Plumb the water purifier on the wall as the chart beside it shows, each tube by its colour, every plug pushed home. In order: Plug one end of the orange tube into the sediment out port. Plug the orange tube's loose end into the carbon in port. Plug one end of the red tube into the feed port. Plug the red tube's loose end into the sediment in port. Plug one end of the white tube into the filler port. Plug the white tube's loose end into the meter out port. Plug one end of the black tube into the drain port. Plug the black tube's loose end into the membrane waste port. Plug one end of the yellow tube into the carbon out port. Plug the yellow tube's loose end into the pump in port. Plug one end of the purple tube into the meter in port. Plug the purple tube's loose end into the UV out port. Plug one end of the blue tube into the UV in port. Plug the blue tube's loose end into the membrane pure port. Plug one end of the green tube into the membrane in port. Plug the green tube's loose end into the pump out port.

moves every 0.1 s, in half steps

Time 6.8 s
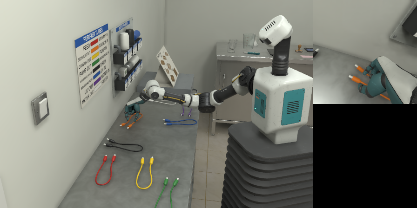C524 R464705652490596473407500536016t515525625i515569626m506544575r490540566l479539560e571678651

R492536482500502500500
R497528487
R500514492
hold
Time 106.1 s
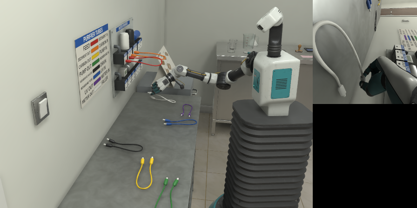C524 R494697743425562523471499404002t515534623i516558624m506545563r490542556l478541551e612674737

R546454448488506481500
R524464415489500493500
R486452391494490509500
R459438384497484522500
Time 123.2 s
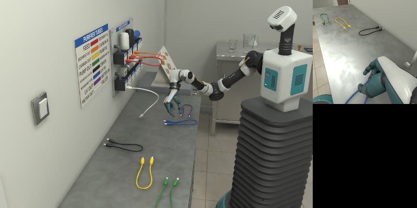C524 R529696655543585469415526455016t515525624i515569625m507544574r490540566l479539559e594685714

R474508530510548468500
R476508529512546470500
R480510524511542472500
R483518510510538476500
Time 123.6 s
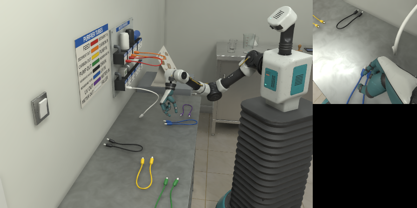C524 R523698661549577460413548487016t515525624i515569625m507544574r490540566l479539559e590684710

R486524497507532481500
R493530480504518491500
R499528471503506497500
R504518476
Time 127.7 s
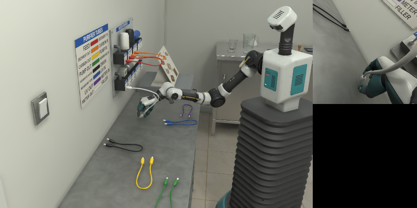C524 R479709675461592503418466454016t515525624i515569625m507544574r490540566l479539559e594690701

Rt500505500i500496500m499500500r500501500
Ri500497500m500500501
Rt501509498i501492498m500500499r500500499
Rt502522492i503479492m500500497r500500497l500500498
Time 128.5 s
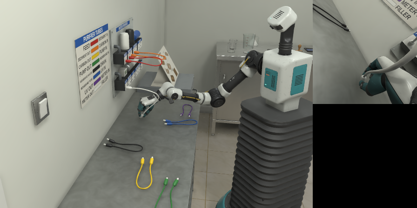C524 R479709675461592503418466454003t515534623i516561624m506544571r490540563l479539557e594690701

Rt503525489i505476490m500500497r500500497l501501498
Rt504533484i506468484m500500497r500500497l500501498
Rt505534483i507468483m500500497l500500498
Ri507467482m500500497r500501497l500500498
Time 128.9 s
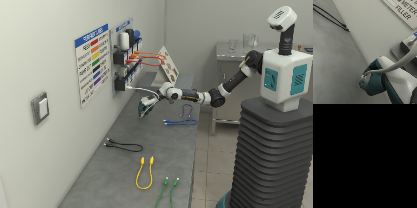C524 R479709675461592503418466454001t516535623i516559624m506544567r490540560l479540554e594690701

Rt505535482m500500497l500501498
Rr500501498
Ri507466482m500501498r500501499l500501499
hold
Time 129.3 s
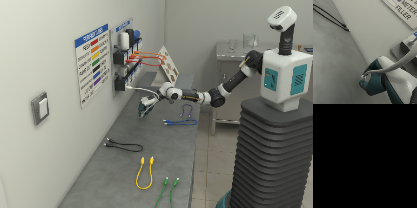C524 R479709675461592503418466454001t516536623i516559624m506544563r490541557l478541552e594690701

hold
Rt504536482i507466481r500501499l500501499
hold
hold
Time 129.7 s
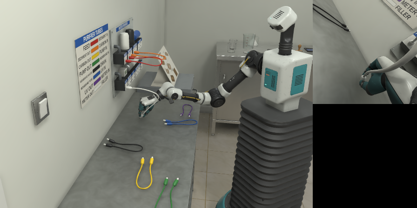C524 R479709675461592503418466454001t515536623i516560625m506545563r490542556l478542551e594690701

R513472499
R522444502t505537481i507464480r499501500
R527420509504496507500
R529412518511490513500
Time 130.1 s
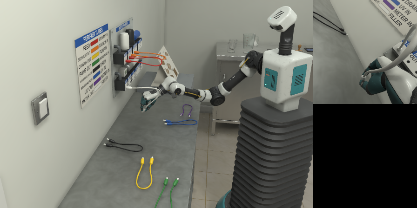C524 R483697676458590504420464452001t515536623i516560625m506545563r490543556l478542551e594689705

R521416530521480522500
R511422538529472532500
R508432535532468535500
R508434527534466536500
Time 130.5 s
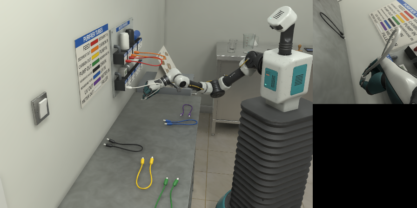C524 R484682684438577511439461431001t515537623i516560625m506545563r490543556l478542551e597683721

R511436515533466533500
R511436507532466535500
R506438501533468533500
R496440501531470533500
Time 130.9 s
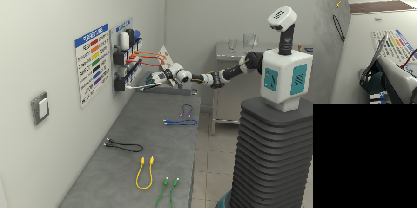C524 R484669686418557510467468411001t515537623i516560625m506545563r490543556l478542551e599673735

R478450505525476525500
R464468512516486517500
R457482508508492508500
R457492499
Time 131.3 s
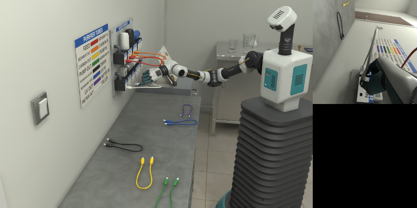C524 R476663687412547507480475405001t515537623i516560625m506545563r490543556l478542551e595670734

R466496489500496500500
R477496486498494500500
R490494491
hold
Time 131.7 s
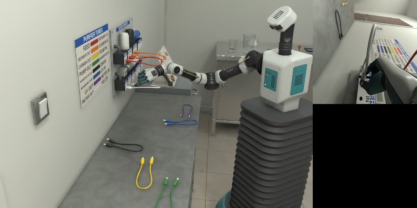C524 R471663685412547504482474405001t515537623i516560625m506545563r490543556l478542551e589672726

hold
hold
hold
R503496497
hold
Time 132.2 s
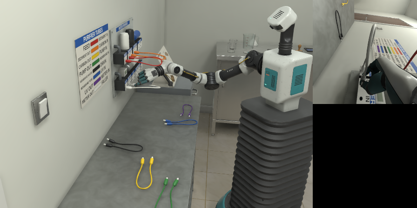C524 R472663685412547504482474405001t515537623i516560625m506545563r490543556l478542551e589672726

hold
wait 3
R498494500
R492492500
R489494501
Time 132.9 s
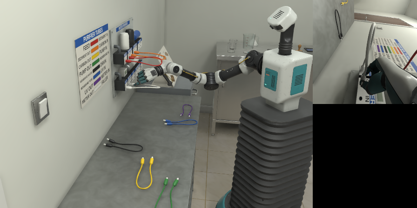C524 R470662685412547504482474405001t515537623i516560625m506545563r490543556l478542551e589672725

R489494501
R492496500
R494496500
R496498501501498502500
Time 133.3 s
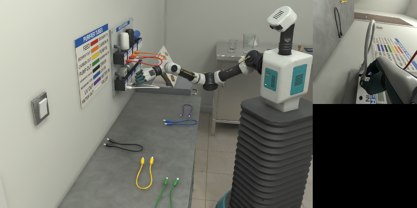C524 R468663686412547504482474405001t515537623i516560625m506545563r490543556l478542551e587671723

R497498503502496507500
R497498503502496507500
R497498503500496506500
hold
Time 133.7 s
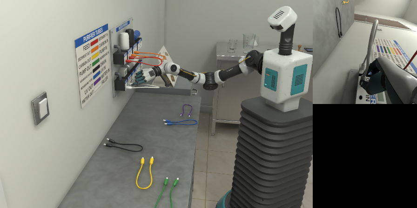C524 R467663686410543501486474404001t515537623i516560625m506545563r490543556l478542551e587671724

R498498501
hold
hold
hold
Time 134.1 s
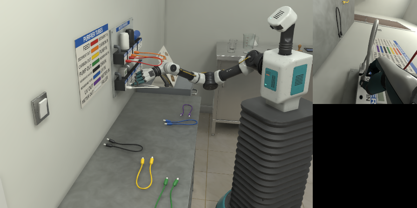C524 R467663686410543501486474404001t515537623i516560625m506545563r490543556l478542551e587671724

hold
R498496500
R494496500
R491496502
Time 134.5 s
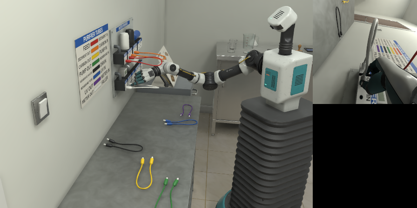C524 R466663686410543501486474404001t515537623i516560625m506545563r490543556l478542551e586671723

R489496503
R486498505
R484498504
R484500504502500500500
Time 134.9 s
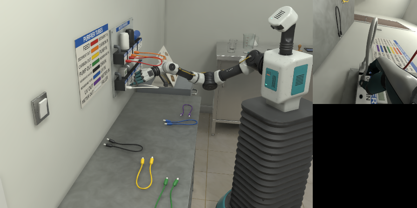C524 R465663687410543501487474404001t516537623i516560625m506545563r490543556l478542551e585670722

R484500504
hold
hold
R496498501
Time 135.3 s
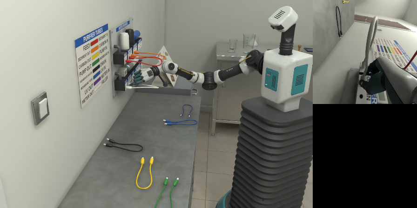C524 R465663687410543500487474404001t516537623i516560625m506545563r490543556l478542551e584670722

R502498500
R505498497
R509496498
R509496498
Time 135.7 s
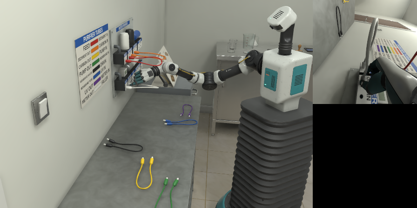C524 R465663687410543501487474404001t515537623i516561625m506545563r490543556l478542551e585670723

hold
hold
R502496499t502519493i503479492
R498496500t501500500i500499500
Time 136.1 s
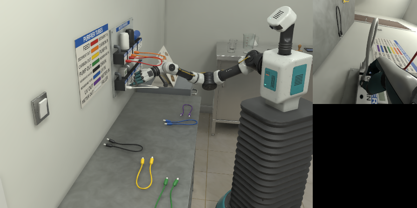C524 R465663686410543501487474404002t515536624i515561625m506545563r490543556l478542551e586670723

Rt500498500i500502500
Rt500497500i500504500
Rt500490500i500508500m500500502r500499502l500499501
R504494499t500490500i500509500m500499505r500500504l501497503
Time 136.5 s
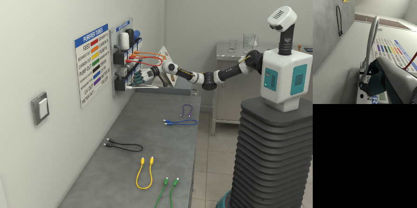C524 R464663687410543501487474404012t515529624i516568625m506545564r490542557l478541551e585670722

R521482505500502500500i500504500m500499504r500498506l501498506
R541470508i499499500m500499507r500499503l501498505
R555468502501504502500t500500501m500500506r500500502l500500502
R559476488503506503500m500500505r500500502l500500502
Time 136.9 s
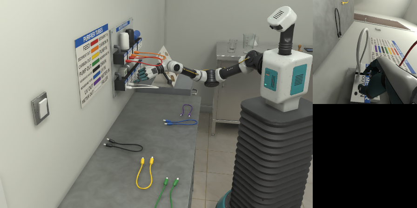C524 R472659688410543503485475404017t515524624i515569626m506543572r490541562l478539556e590668730

R539486477509510504500
R511492472513516505500r500500502
R490496466515524506500m500500501r500500502l501500502
R482496465516528504500
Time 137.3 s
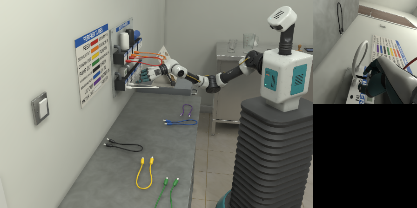C524 R474658683410538519473483405016t515525625i515569626m507543574r490541565l479539559e591676723

R484490457516530500500r500499501
R489484448515530498500r500499501
R500476436514530493500
R508470430513528491500
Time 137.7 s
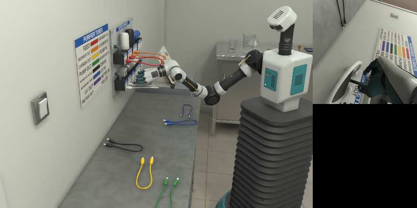C524 R472655673417538541453493412016t515525625i515569626m507543574r490540566l479539560e584683694

R518464430511524490500
R523462434510518492500
R524464446508514494500
R521470458506512493500
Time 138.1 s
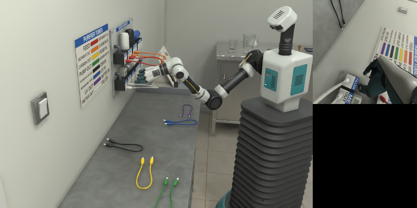C524 R477648661425539553443501418016t515525625i515569626m507543574r490540566l479539560e582680669

R514482477
hold
hold
hold
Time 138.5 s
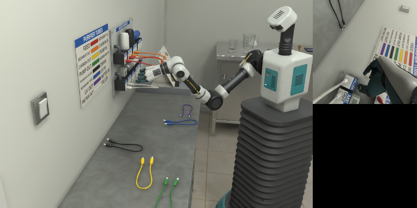C524 R478647659427540555441503419016t515525625i515569626m507543574r490540566l479539560e581678664

hold
R503496497 B501500501
B506500510
B516502524
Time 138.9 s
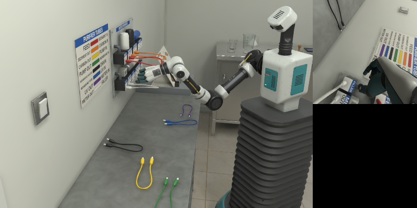C524 R477647655425540553443502418016t515525625i515569626m507543574r490540566l479539560e580678662

B527503540
B534504550
B536504553
B534504550
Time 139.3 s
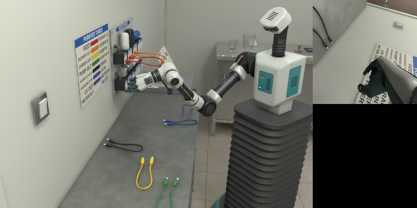C524 R465648619419540542455503411016t515525625i515569626m507543574r490540566l479539560e568678643

B526503539
B515502523
hold
hold
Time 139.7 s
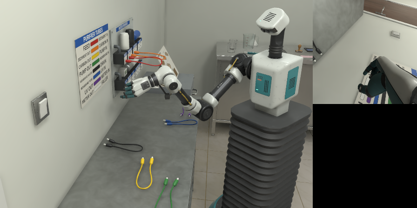C524 R463647604416540538460503408016t515525625i515569626m507543574r490540566l479539560e562679631

hold
hold
hold
hold
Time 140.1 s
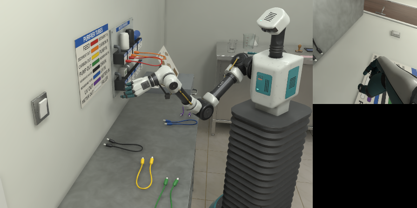C524 R462647604416540538460503408016t515525625i515569626m507543574r490540566l479539560e563678632

hold
hold
hold
hold
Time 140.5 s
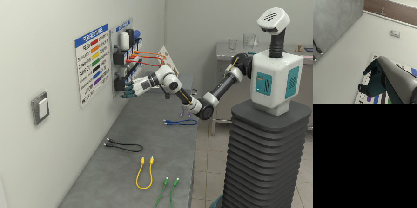C524 R463647605416540538460503408016t515525625i515569626m507543574r490540566l479539560e563678632

R493518494499498498500
R482542489497496495500
R472568489496496491500
R468582490495496488500
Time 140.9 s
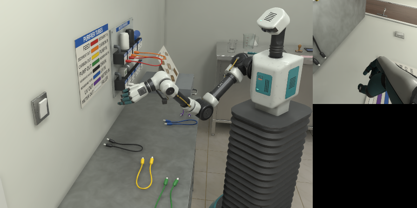C524 R458658603418545535462503407016t515525625i515569626m507543574r490540566l479539560e563680634

R467602492493496486500
R470612497491496485500
R475610502491498485500
R478604505491500487500
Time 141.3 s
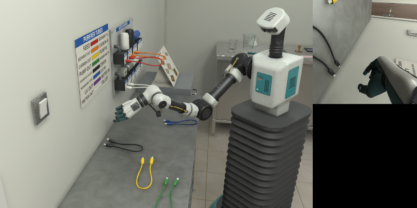C524 R451681602423555531464502407016t515525625i515569626m507543574r490540566l479539560e563682638

R486592505492500490500
R490580508493500494500
R494562507
R499546506
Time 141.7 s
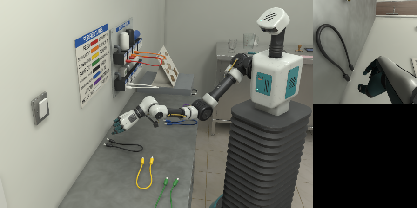C524 R449698603425560529464500407016t515525625i515569626m507543574r490540566l479539560e563684642

R501524502
hold
hold
hold
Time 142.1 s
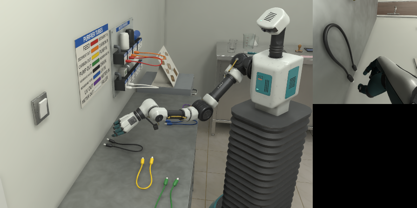C524 R449700603425560529464500407016t515525625i515569626m507543574r490540566l479539560e564685642

R495514503
R486534505502500500500
R484544506
R486542505
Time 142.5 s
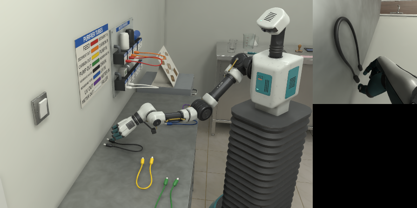C524 R446708604425559530464500407016t515525625i515569626m507543574r490540566l479539560e563684642

R491532504
R495522503
R500510502
hold
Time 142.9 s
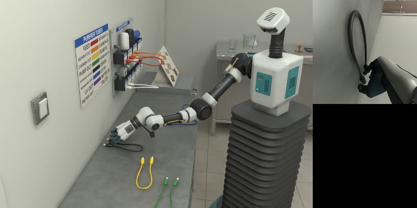C524 R444713605425559529464500407016t515525625i515569626m507543574r490540566l479539560e562683641

hold
Rt500502500i500498500
Rt501507499i501494499m500500499r500500499l500500499
R502496500t500504500i500495500m500501500r501500500l500499500
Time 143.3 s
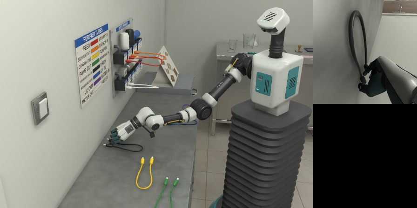C524 R444713605425559529464500407010t515529624i515565625m507543573r490540565l479539559e562683641

Rt501511497i502490497m500500499r500500499l500500499
Rt499500500i499500500m500500501r500500501l500500501
Ri500502501
Rt500501500i500499500
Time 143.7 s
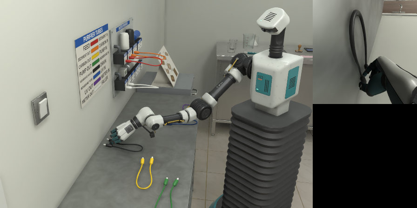C524 R444713605425559529464500407008t515531624i515564625m507543574r490540566l478539560e562683641

Rt500499500i500500501
Ri500499500
Rt501507498i501493498m500500499r500500499l500500499
Rt500504501i500496500m499500500r500500499
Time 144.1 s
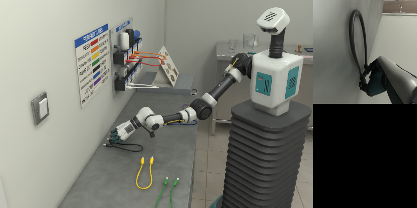C524 R444713605425559529464500407004t515533624i516561625m507543574r490540566l478539560e562683641

Rt500498500i500501500
Rt501512496i502487495m500500499r500500499l501500499
Rt503526488i505473487m500500497r500500497l501500497
Rt504534483i506468482
